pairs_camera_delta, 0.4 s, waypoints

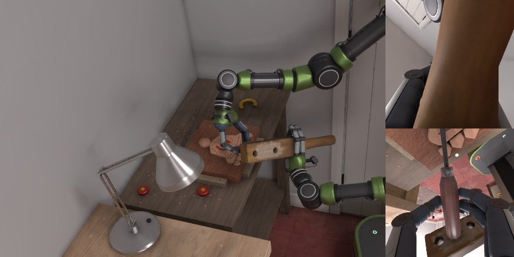R 164 67 1696, 46 87 15, 79 -48 38, 22, tips 0 -19 145, 12 20 145, -12 20 146. L 339 1 1663, -8 -100 4, -36 7 93, 0, tips 0 1 142, 12 -1 142, -12 -11 145. Base. Camera 1275, -16 -76 -63

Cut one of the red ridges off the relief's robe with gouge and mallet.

R: position x=+2 y=-1 z=+0 rotation rx=+0.1 ry=-0.4 rz=+0.2 grip=-15 thumb thumb_x=+0 thumb_y=+24 thumb_z=-11 index index_x=+0 index_y=-21 index_z=-9 middle middle_x=+0 middle_y=-19 middle_z=-8 | L: position x=+7 y=-4 z=-16 rotation rx=-1.2 ry=-5.6 rz=+1.3 thumb thumb_x=+0 thumb_y=-18 thumb_z=-12 index index_x=+0 index_y=+22 index_z=-15 middle middle_x=+0 middle_y=+0 middle_z=+0 | base forward=+0 left=+0 turn_left=+0.0
